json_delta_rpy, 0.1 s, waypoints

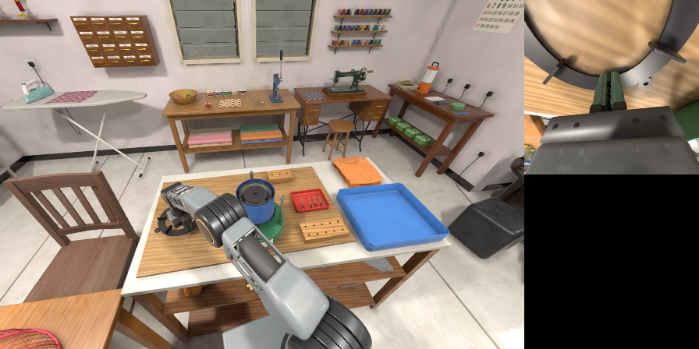R 600 282 35, -1 0 -100, 38 -92 0, 4. Base. Camera 22 141 744, 73 -24 -64, -31 -95 0

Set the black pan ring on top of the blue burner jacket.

{"arm": {"position": {"x": 1.1, "y": 0.7, "z": 23.9}, "rotation": {"roll": 0.3, "pitch": -0.7, "yaw": 0.1}, "grip": 0.00}, "base": {"forward": 0.3, "left": 0.0, "turn_left": -0.1}}
